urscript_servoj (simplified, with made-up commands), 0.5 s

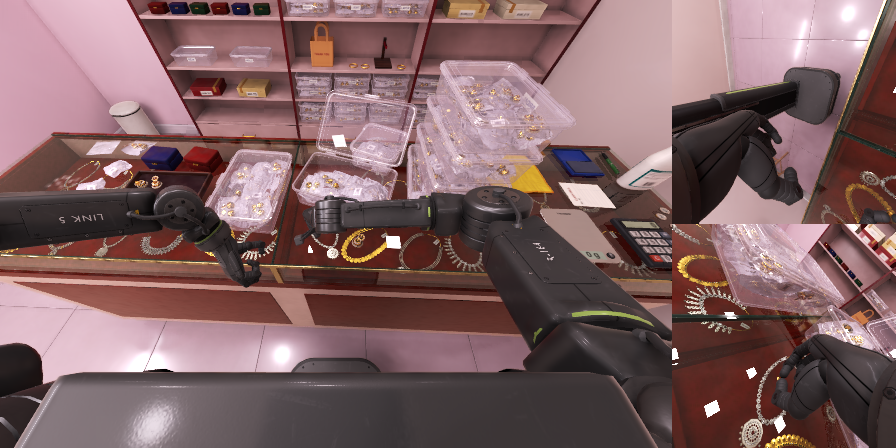R joints 70 16 -99 96 34 -60 69, 493 68 897, 0 0 -100, 88 47 0, 0, tips 14 31 90, 16 45 91, 6 37 55, -8 33 50, -18 33 45. L joints 108 67 -130 129 -67 54 14, 347 164 989, 32 -68 -66, 83 -14 54, 23, tips 13 -15 90, 13 -64 91, 6 -37 63, -8 -34 55, -18 -33 50. Torso joints 792. Head 0 54. Camera 126 1 1452, 58 0 -82, 0 -100 0
right: servoj([1.2246, 0.2803, -1.7290, 1.6761, 0.5942, -1.0524, 1.1978])
right: rq_move(255)
right: set_thumb([0.014, 0.031, 0.090])
right: set_index([0.016, 0.045, 0.091])
right: set_middle([0.006, 0.037, 0.055])
right: set_ring([-0.008, 0.033, 0.050])
right: set_little([-0.018, 0.033, 0.045])
left: servoj([1.8932, 1.1616, -2.2636, 2.2570, -1.1680, 0.9364, 0.2446])
left: rq_move(183)
left: set_thumb([0.013, -0.015, 0.090])
left: set_index([0.013, -0.064, 0.091])
left: set_middle([0.006, -0.037, 0.063])
left: set_ring([-0.008, -0.034, 0.055])
left: set_little([-0.018, -0.033, 0.050])
set_torso([0.792])
set_head([0.0002, 0.9503])

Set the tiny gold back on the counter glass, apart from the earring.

right: servoj([1.2452, 0.2882, -1.7145, 1.7058, 0.6176, -1.0784, 1.1925])
right: rq_move(254)
right: set_thumb([0.015, 0.035, 0.088])
right: set_index([0.017, 0.041, 0.090])
right: set_middle([0.006, 0.037, 0.054])
right: set_little([-0.018, 0.034, 0.044])
left: rq_move(182)
left: set_ring([-0.008, -0.033, 0.055])
left: set_little([-0.017, -0.033, 0.049])
